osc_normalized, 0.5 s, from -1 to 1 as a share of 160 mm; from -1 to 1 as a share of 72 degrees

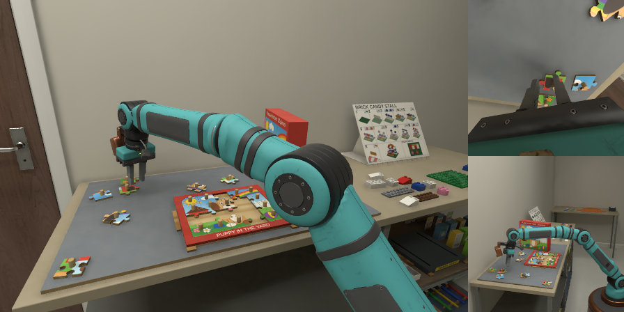R 698 753 63, 13 15 -98, -77 63 0, 28. Camera -70 429 400, 95 0 -31, 0 -100 1

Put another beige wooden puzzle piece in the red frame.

[0.073, 0.175, 0.005, 0.012, -0.011, -0.009, 0.49]
